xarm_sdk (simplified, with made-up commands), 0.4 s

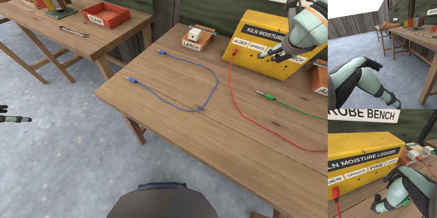R 601 -374 102, 51 20 -84, 4 -98 -21, 23, tips 14 15 91, 13 64 92, 6 37 62. L 427 430 52, 54 -21 -81, -39 -92 -3, 81, tips 13 10 103, 18 -89 104, 3 -89 105. Base. Camera 248 -3 357, 52 -2 -85, -3 -100 1
right.set_servo_cartesian([601.1, -373.7, 101.5, -166.1, -30.3, -4.5])
right.set_gripper_position(242)
right.move_thumb(13.5, 14.8, 90.5)
right.move_index(13.4, 63.7, 91.6)
right.move_middle(5.6, 36.9, 62.2)
left.set_servo_cartesian([426.7, 430.2, 51.6, -178.2, -35.5, -24.2])
left.set_gripper_position(850)
left.move_thumb(12.7, 10.3, 103.3)
left.move_index(17.8, -89.0, 104.3)
left.move_middle(3.4, -89.5, 105.3)
base.move(0.0, 0.0, 0.0)

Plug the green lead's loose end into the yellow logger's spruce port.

right.set_servo_cartesian([557.8, -400.6, 102.1, -171.9, -31.3, 15.2])
right.set_gripper_position(240)
right.move_thumb(13.5, 14.5, 90.7)
right.move_index(13.3, 63.4, 91.2)
right.move_middle(5.6, 36.6, 61.6)
left.set_servo_cartesian([426.7, 430.4, 51.5, -178.2, -35.5, -24.2])
base.move(0.1, -0.1, 0.0)
